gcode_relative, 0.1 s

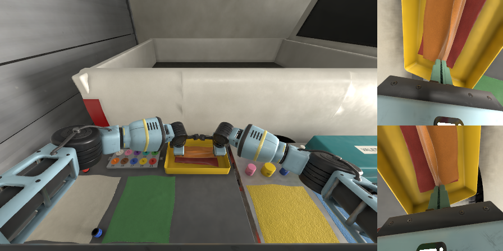R 563 -146 77, 30 0 -95, 95 1 30, 2. L 566 46 79, 31 1 -95, -95 0 -31, 2. Base. Head 0 40. Camera 121 0 635, 77 0 -64, 0 -100 0

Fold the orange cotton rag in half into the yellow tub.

T1 G91 G1 X-6.7 Y0.0 Z-6.6 A0.0 B0.7 C0.0 S0.4
T2 G91 G1 X-5.7 Y0.2 Z-6.7 A0.1 B0.7 C0.0 S0.0
